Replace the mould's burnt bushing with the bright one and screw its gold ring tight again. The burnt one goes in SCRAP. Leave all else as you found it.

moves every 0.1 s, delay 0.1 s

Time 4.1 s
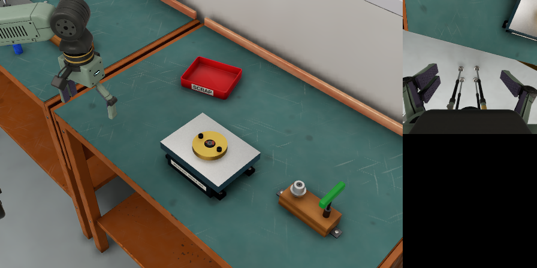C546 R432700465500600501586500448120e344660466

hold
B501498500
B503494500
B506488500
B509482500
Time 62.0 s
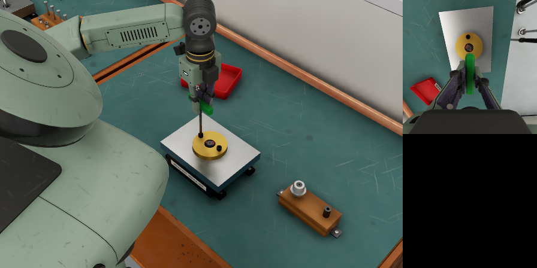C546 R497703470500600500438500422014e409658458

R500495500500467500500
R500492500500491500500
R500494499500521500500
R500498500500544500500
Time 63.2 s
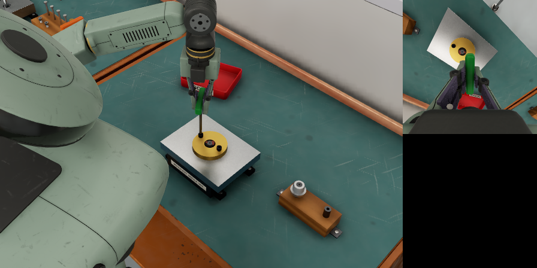C546 R497701469500600500406500535014e411667463

R499500500500556500500e499499499
R500500500500556500500e500498499
R500500501500556500500e500498499
R500499501500555499500e501504502
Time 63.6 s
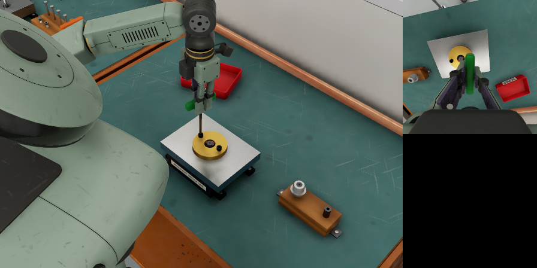C546 R497701470500600500461500592014e411666463

R500500500500556499500e500502501
R500500500500555500500e498497498
R500500500500557500500e501500500
R500500500500555500500e501500500
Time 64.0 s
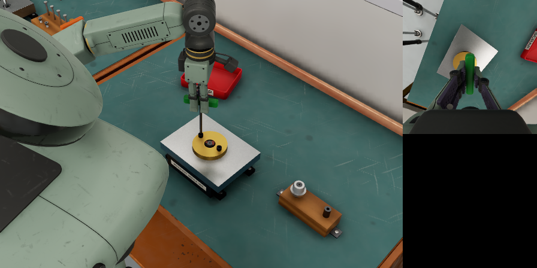C546 R497701470500600501541499591014e411667463

R500500500500555500500e501503502
R500499500500555500500e501501501
R501499500499556500500e500497499
R500500500500556500500e500500500
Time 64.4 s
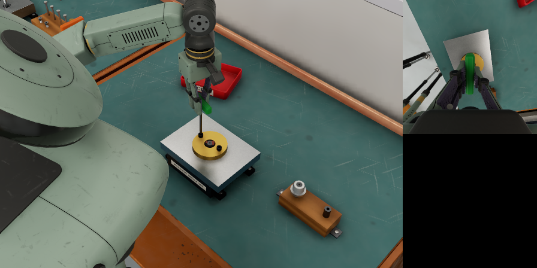C546 R497701470500600500595500532014e411667463

R500500500500555499500e499501500
R500500500500555499500e499497498
R500499500500555500500e500499500
R500500500500552500500e501499500
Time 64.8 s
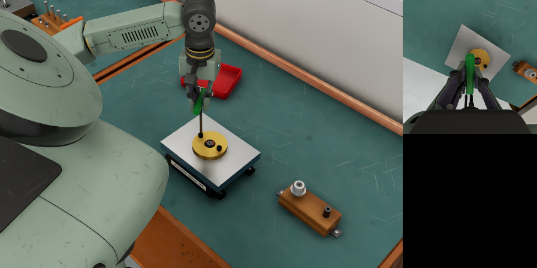C546 R497701470500600500588500453014e411667463

R500502500500533500500
R500504500500512500500
R500505500
R500504500
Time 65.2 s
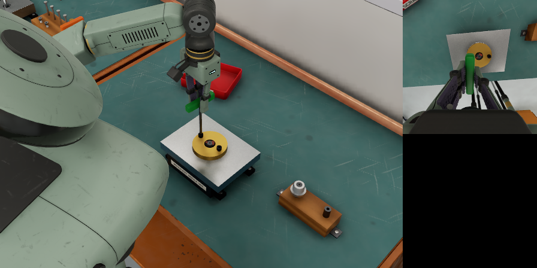C546 R497702470500600500563500423014e411668464

R500502500
hold
hold
R500500500500478500500e497486492
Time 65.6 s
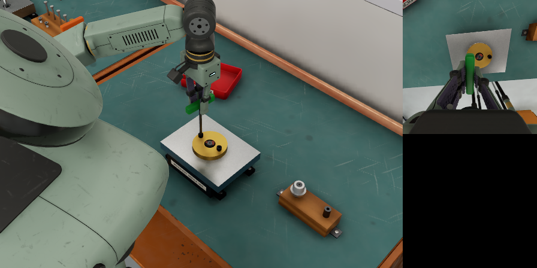C546 R497703470500600500563500423014e411668464

R500500500500455500500
R500499500500445500500
R500499500500445500500e497484490
R500499500500444500500e500496498
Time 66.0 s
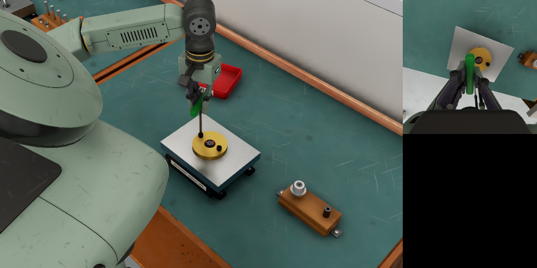C546 R497703470500600500597500475014e409659458

R500499500500445500500e500501501
R500499500500444500500e500502501
R500499500500444500500e500501500
R500499500500444500500e500499499
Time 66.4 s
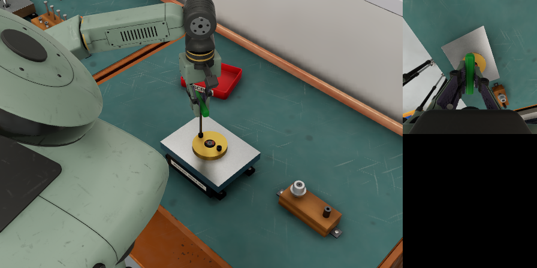C546 R497703470500600500585500552014e409659459

R500499500500444500500e500499499
R500499500501444500500e500500500
R500499500501443500500e500500500
R500499500500443500500e500500500
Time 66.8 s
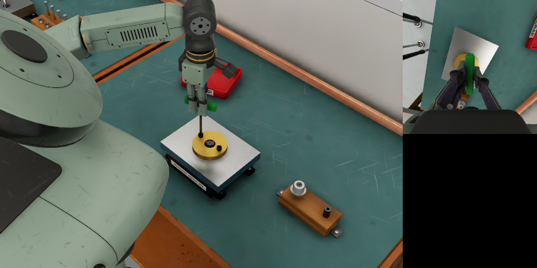C546 R497703470500600500520500598014e409659459

R500500500500444500500e500499499
R500500500500444500500e500498499
R500500499501444500500e500500500
R500500500500445501500e501500500
